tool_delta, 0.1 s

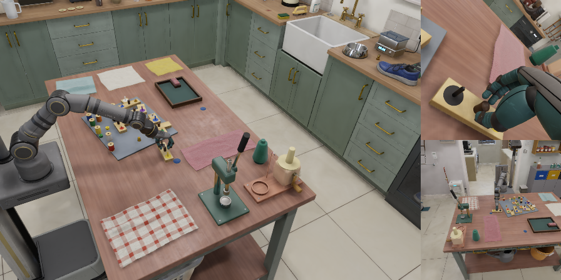R -182 1042 1156, 0 100 0, 97 0 26, 21, tips 13 23 104, 20 56 105, 6 57 105. Base. Camera 1084, 2 65 76, 100 -4 0

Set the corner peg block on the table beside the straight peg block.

R513490475500500500503t500498500i500501500m500501500 B500500500
